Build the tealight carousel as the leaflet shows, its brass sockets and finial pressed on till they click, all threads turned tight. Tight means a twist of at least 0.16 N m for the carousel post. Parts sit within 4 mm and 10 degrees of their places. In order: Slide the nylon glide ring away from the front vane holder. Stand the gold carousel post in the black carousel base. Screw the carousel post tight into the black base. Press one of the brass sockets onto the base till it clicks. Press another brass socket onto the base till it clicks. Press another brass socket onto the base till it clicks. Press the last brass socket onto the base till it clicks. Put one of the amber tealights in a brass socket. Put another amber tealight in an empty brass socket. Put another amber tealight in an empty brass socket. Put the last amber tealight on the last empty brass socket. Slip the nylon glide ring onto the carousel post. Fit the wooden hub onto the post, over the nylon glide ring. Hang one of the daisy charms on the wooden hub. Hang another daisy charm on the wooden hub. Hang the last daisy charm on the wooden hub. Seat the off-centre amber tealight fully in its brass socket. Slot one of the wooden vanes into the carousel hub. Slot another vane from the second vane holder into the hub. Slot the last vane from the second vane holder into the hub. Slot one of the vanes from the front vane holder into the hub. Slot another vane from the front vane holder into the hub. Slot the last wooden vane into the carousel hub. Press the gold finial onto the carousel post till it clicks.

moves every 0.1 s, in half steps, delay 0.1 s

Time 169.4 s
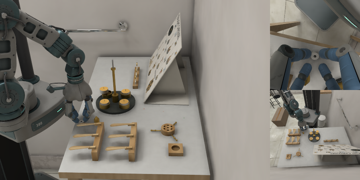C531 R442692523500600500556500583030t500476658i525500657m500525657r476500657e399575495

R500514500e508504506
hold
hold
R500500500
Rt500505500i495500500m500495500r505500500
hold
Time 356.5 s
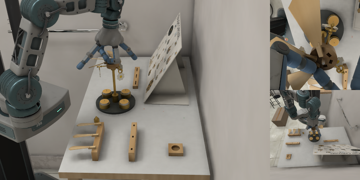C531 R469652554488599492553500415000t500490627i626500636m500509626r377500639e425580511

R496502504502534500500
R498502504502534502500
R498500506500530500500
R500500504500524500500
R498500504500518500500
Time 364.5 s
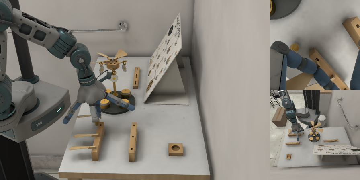C531 R463682509517599500508498400000t500490626i627500635m500510626r374500636e397575492

R511444540496462506500
R511446540498460504500
R511446540498460504500
R509446540498462504500
R509448540498462504500
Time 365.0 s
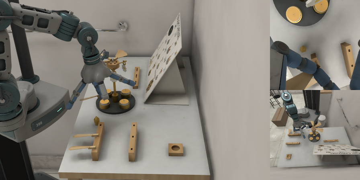C531 R466667520512599502543497410000t500490626i627500635m500510626r374500636e397574492

R511450540498462504500
R511450542498462504500
R511452546500462504500
R511456548500460504500
R513460552500460504500
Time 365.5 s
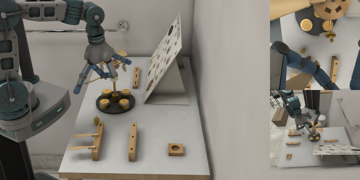C531 R468653531508600504572497430000t500490626i627500635m500510626r374500636e401574494

R515468558498462504500
R515476562496464506500
R515484564496464504500
R513494560500468502500
R507510542504478500500
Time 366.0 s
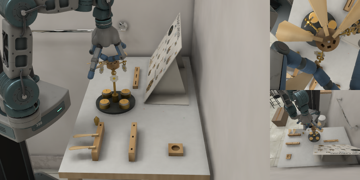C531 R472645546503600504591499459000t500490626i627500635m500510626r374500636e413575501

R504522520506488498500
R500518506
hold
hold
hold
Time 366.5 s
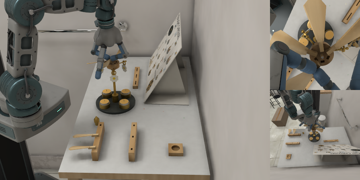C531 R473648553502600507595500470000t500490626i627500635m500510626r374500636e416575503

R500500498502502500500
R500500500504506500500
R498502500506512498500
R498502500506514498500
R496502500506514498500
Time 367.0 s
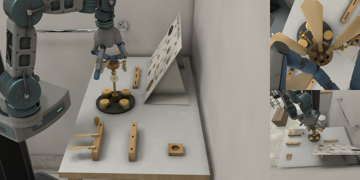C531 R473649553504599510593500464000t500490626i627500635m500510626r374500636e415575502

R498504500
R500506500
R500506500
R500506500
R500508500
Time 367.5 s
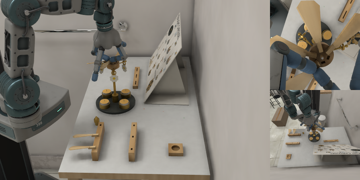C531 R472650553505599511591500460000t500490626i627500635m500510626r374500636e413575501

R500510500
R500512500
R500512500
R500508500
hold
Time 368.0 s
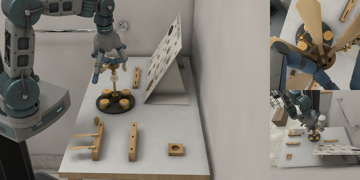C531 R472653553505599511592500460000t500490626i627500635m500510626r374500636e414575501

hold
hold
R498502500500512500500
R498500502500522500500
R496500502500530500500
